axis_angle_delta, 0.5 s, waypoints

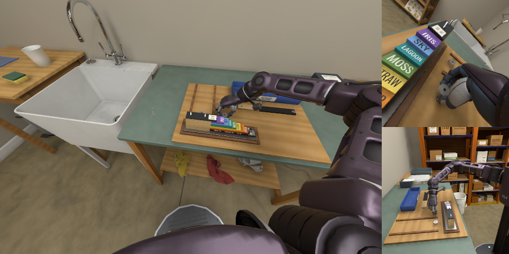R 499 -241 875, 0 0 -100, 40 91 0, 19, tips 12 24 104, 20 55 105, 5 55 104, -8 36 47, -18 35 43. Base. Camera 125 -16 1305, 61 -11 -79, -18 -98 0

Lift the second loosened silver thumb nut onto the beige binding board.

position: 0.0 0.2 2.2; rotation: 0.14 0.15 -0.98 0.2; gripper: 3.3; thumb: 0.0 -1.0 0.1; index: 0.0 1.0 0.0; middle: 0.0 1.0 0.1; ring: 0.0 0.0 0.1; little: 0.0 0.0 0.0
base: 0.0 0.0 0.0
